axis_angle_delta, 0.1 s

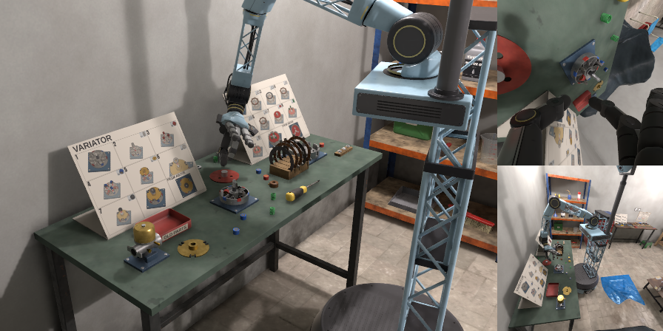R 621 132 122, -20 75 -63, -66 37 65, 31, tips 0 -29 176, 30 122 160, 0 26 178, -30 124 157. Camera -129 1570 832, 38 -82 -42, -91 -42 0

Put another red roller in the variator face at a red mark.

position: -0.6 -5.5 1.2; rotation: -0.07 0.47 -0.88 15.3; gripper: 3.1; thumb: 0.0 0.0 0.0; index: 0.0 0.3 -0.3; middle: 0.0 0.1 0.0; ring: 0.0 0.0 0.1
